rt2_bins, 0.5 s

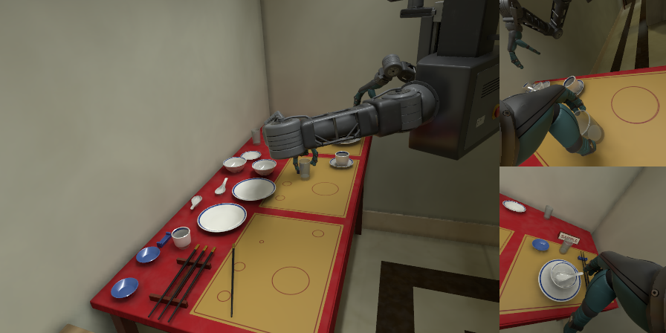R 470 -222 937, 0 0 -100, 100 0 0, 96, tips 15 -12 123, 21 106 124, 4 106 125, -13 107 122. L 437 222 823, -1 0 -100, 25 97 0, 59, tips 15 -11 125, 23 -85 126, 6 -85 125, -10 -40 66. Base. Camera -435 1099 1435, 74 -51 -44, -61 -79 -11

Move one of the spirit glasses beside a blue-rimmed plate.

0 128 128 128 128 128 128 0 128 128 128 128 128 128 128 128 128 128 128 128 128 128 127 128 128 128 131 128 122 128 128 134 128 128 135 128 128 128 128 128 128 128
